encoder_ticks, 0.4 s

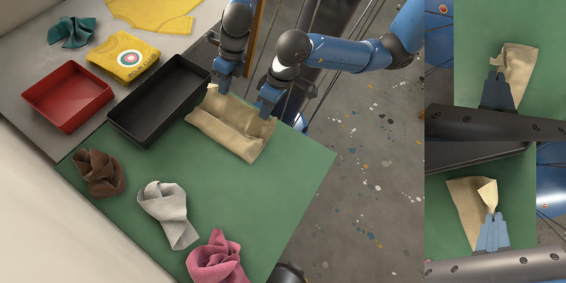R joints -25 -18 126 -4 -99 -66, 332 -116 899, 17 0 -98, -98 -1 -17, 2. L joints -39 -11 120 -6 -102 -52, 334 37 899, 17 0 -99, 99 0 17, 2. Torso joints 748. Base. Camera 763 158 1503, -38 -28 -88, -60 80 1
1765,1842,3483,2001,923,1293,2,1599,1926,3414,1978,890,1457,2,748,0,0,2048

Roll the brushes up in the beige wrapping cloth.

1812,1939,3438,2011,860,1245,4,1666,2009,3369,1994,845,1391,3,748,0,0,2048
